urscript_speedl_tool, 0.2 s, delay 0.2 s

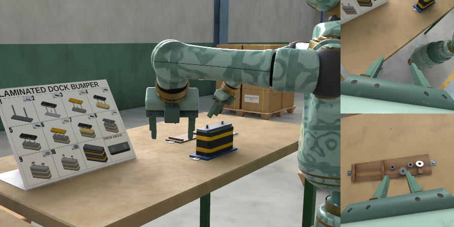R 185 310 1753, -43 85 31, 57 -1 82, 45. L 5 210 933, 0 82 57, 100 1 -2, 72. Base. Camera 403, 0 17 98, 100 0 0

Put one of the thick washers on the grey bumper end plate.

speedl(in_tool([0.003, 0.004, 0.001, -0.04, -0.01, 0.04]), a=5) # right
rq_move(151) # right
speedl(in_tool([0.000, 0.000, 0.000, 0.00, 0.00, 0.00]), a=5) # left
rq_move(87) # left
set_base([0.000, 0.000, 0.00])
